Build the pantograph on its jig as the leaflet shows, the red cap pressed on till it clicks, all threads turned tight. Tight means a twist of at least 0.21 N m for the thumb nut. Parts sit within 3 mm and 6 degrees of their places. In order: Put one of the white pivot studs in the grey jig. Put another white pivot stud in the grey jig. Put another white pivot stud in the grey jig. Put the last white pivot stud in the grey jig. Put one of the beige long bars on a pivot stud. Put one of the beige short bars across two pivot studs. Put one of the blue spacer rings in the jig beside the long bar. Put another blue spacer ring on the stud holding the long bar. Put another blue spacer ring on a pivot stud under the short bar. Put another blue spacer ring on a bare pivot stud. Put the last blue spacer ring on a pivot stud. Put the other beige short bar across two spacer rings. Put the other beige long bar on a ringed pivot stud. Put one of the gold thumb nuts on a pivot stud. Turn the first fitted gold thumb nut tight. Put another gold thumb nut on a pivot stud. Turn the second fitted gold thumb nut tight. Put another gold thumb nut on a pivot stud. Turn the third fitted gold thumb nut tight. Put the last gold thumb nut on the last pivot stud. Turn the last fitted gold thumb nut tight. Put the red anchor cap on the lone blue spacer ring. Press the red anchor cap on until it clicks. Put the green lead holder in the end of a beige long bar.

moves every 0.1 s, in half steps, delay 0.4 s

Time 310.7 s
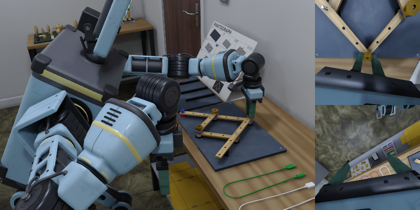C528 R493630401499600500502501600110e442608355 L578672532501600499500501600025e511632571

L502510499501578502500
L500512500500578500500
L500512500498580501500
L500510500500580500500
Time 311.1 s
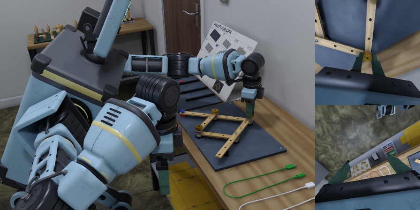C528 R493630401499600500502501600110e442608355 L578672533501600499555500583025e511631572

L500512500500580500500
L500512500501578502500
L499512498501562502500
L499512498500544500500
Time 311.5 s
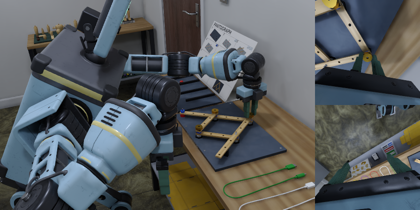C528 R493630401499600499502501600110e442608355 L578672533501600498592500539025e511630572

L499512498500536500500
L499512498501534502500
L499512498501534502500
L499510498500534500500
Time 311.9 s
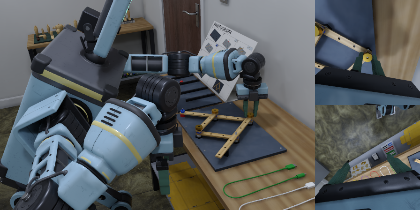C528 R493630401499600499502501600110e442608355 L578672533501600498600499490025e511629572

L499510498500534500500
L499512498501536502500
L499512498501536502500
L499512498500534500500
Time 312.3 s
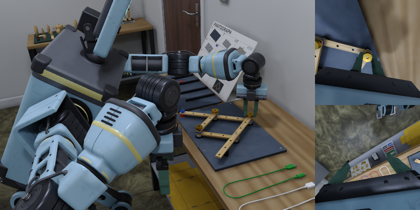C528 R493630401499600499502501600110e442608355 L578672533501600498594499466025e511629572

L499512498500534500500
L499512498501534502500
L499510498501526502500
L499510498500518500500
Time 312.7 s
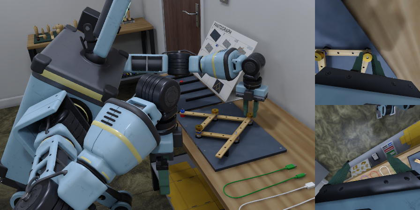C528 R493630401499600499502501600110e442608355 L578672533501600499583499444025e511629572

L499512498500514500500
L499512498501514502500
L499512498501514502500
L499510498500514500500
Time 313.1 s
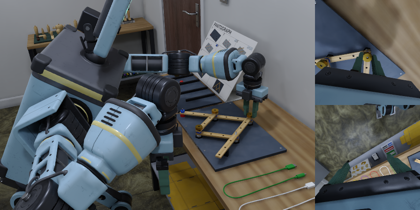C528 R493630401499600499502501600110e442608355 L578672533501600499570499429025e511628572

L499512498500514500500
L499512498501514502500
L499512498501514502500
L499512498500514500500
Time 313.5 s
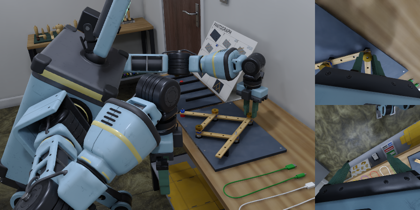C528 R493630401499600499502501600110e442608355 L578672533501600499564499423025e511628572

L499512498500514500500
L499512498501514502500
L499512498501514502500
L499510498500514500500
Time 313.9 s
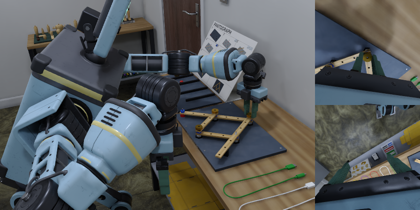C528 R493630401499600499502501600110e442608355 L578672533501600499557499418025e511628572

L500512500500514500500
L502502499500496500500
hold
hold
